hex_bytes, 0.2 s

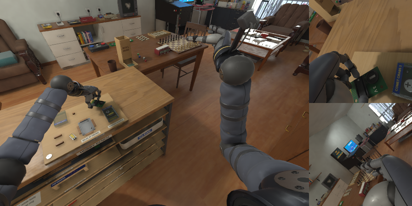R 169 140 499, -59 1 80, 80 -10 59, 96, tips 15 -12 123, 21 106 124, 4 106 125, -13 107 122, -28 104 102. L -317 483 494, 0 100 0, -18 0 -98, 21, tips 17 -21 107, 17 -71 108, 6 -44 65, -10 -40 58, -21 -40 53. Base. Camera 529, 0 70 72, 100 0 0

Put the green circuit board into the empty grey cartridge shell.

80080080080080080000080080080080080080080080080080080080080080080080B8E77D480A80C427EF08008008008008008008008008008017F67F3800800800800800800
